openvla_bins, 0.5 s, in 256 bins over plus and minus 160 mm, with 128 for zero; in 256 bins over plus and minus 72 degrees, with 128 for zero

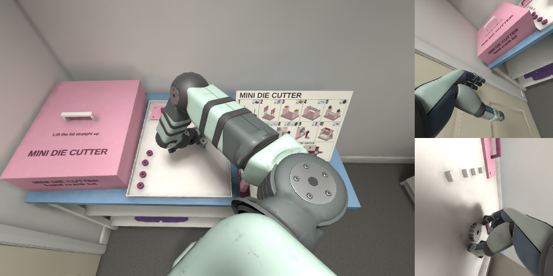R -17 9 862, 50 48 72, 0 -83 56, 33, tips 13 8 104, 13 70 105, 5 37 62, -9 34 56. L -527 375 341, -1 53 85, 42 78 -47, 73, tips 13 3 105, 17 -82 106, 4 -82 105, -11 -82 102. Base. Head -45 56. Camera 740, 0 -56 -83

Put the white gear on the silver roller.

128 129 129 128 128 128 77 128 133 128 128 124 128 128 128 128 128 128 128 128 128 128 128 128 128 231 128 128 128 128 128 128 128 128 128 128 128 128 128 128 128 128 128
